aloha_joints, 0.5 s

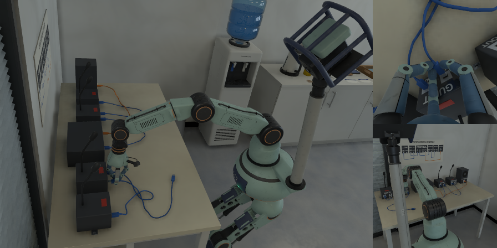R joints 4 54 50 7 64 -29, 657 -25 799, 4 9 -100, 92 38 7, 11, tips 0 -13 145, 14 11 147, -10 -1 144. Torso joints 190. Base. Camera 833 1036 1821, -34 -77 -54, -94 31 14
[0.069, 0.949, 0.864, 0.114, 1.109, -0.506, 0.08, 0.000, -0.013, 0.145, 0.014, 0.011, 0.147, -0.010, -0.001, 0.144, 0.190, 0.000, 0.000, 0.000]

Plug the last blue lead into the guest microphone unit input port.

[0.070, 0.869, 1.044, 0.136, 0.881, -0.543, 0.00, 0.000, 0.000, 0.139, -0.006, -0.003, 0.135, 0.007, -0.004, 0.135, 0.190, 0.000, 0.000, 0.000]
